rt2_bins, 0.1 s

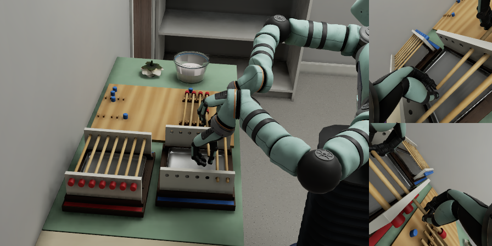R 542 123 95, 23 -4 -97, 94 25 22, 3, tips 12 32 105, 20 48 106, 5 48 106. L 505 301 83, -17 -4 -98, -96 -21 18, 3, tips 12 -32 104, 20 -47 105, 5 -47 105. Base. Camera 337 1357 890, 18 -82 -54, -97 -25 4

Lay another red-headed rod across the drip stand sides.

0 127 134 128 128 128 128 255 128 128 128 128 128 128 128 128 128 128 128 128 128 128 128 245 128 128 128 128 128 128 128 128 128 128 128 128
